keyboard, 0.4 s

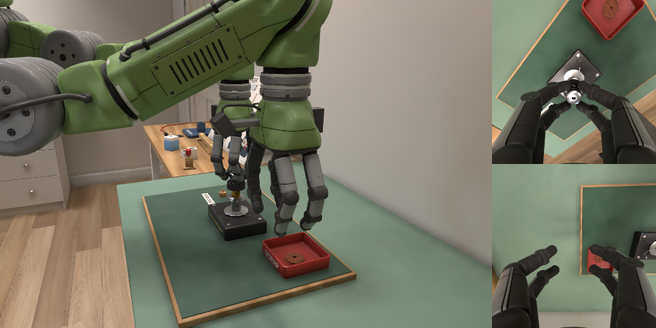R 47 205 416, 0 100 0, -38 0 93, 50, tips 18 -33 146, 18 33 146, -18 33 147, -18 -33 146. L -21 239 658, 0 100 0, -43 0 -90, 10, tips 19 13 146, 18 -12 146, -18 -12 146, -18 12 146. Base. Camera 369, 0 32 95, 100 0 0

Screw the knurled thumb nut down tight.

R> x1 L> w1 q11 z4
